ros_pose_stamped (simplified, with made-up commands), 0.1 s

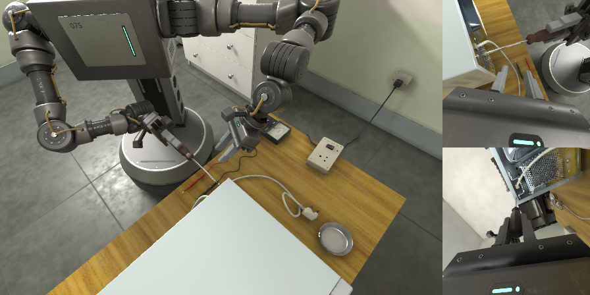R 421 239 254, 69 72 1, -15 15 -98, 22. L 454 367 267, 21 -60 -77, -97 -24 -8, 35. Camera 821 406 801, -58 -6 -81, -3 100 -6
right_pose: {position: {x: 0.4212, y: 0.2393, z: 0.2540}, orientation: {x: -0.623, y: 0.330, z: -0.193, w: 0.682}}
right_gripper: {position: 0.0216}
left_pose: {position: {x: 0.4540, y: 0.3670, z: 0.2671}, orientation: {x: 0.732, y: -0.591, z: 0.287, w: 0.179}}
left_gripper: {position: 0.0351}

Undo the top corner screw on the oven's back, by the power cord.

right_pose: {position: {x: 0.4211, y: 0.2384, z: 0.2541}, orientation: {x: -0.525, y: 0.466, z: -0.029, w: 0.712}}
right_gripper: {position: 0.0123}
left_pose: {position: {x: 0.4539, y: 0.3668, z: 0.2670}, orientation: {x: 0.732, y: -0.592, z: 0.287, w: 0.178}}
